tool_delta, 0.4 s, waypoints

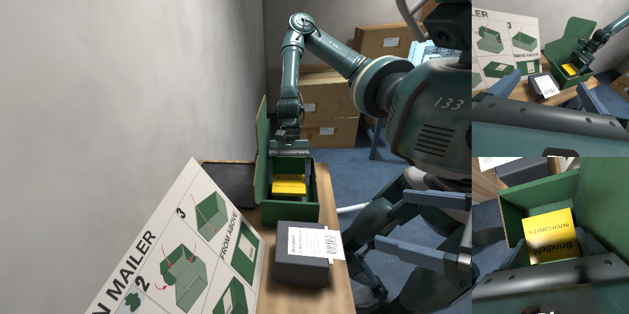R 109 449 580, -8 89 -45, -98 2 20, 93. L 211 286 258, -67 31 68, 71 -1 70, 110. Base. Camera 1334, -6 52 85, 99 11 0

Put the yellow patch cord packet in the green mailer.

R493500518500500500515 L500500500
